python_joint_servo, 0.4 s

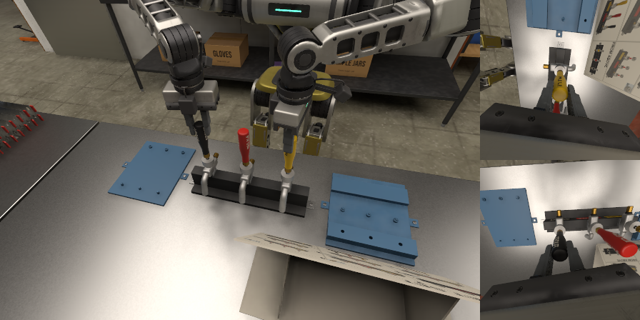R joints 114 22 -114 83 -66 79 37, 496 -96 1084, 0 0 -100, -29 96 0, 26. L joints 111 30 -107 92 -72 83 -33, 469 123 1085, 0 0 -100, 100 -1 0, 26. Torso joints 479. Base. Camera 896 223 1498, -60 -33 -73, -40 91 -8
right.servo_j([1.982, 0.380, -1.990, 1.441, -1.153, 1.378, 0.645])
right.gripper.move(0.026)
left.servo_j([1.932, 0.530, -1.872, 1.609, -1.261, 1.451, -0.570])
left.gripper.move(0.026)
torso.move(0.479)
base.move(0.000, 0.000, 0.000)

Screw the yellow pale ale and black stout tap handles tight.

right.servo_j([2.056, 0.349, -2.099, 1.448, -1.062, 1.312, 1.497])
right.gripper.move(0.000)
left.servo_j([1.869, 0.542, -1.782, 1.605, -1.316, 1.512, -1.438])
left.gripper.move(0.000)
